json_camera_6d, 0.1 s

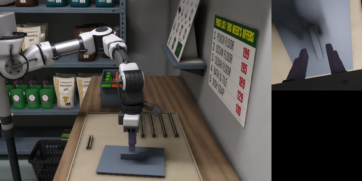R -11 179 984, 0 94 35, -9 34 -93, 36. Base. Camera 587, 1 -94 -34
{"arm": {"position": [-0.011, 0.179, 0.984], "rotation": [0.996, 0.033, -0.079, -0.086, 0.345, -0.935], "gripper": 0.036}, "base": [0.000, 0.000, 0.000]}

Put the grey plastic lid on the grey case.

{"arm": {"position": [-0.011, 0.186, 0.986], "rotation": [0.996, 0.034, -0.080, -0.087, 0.344, -0.935], "gripper": 0.036}, "base": [0.000, 0.000, 0.000]}
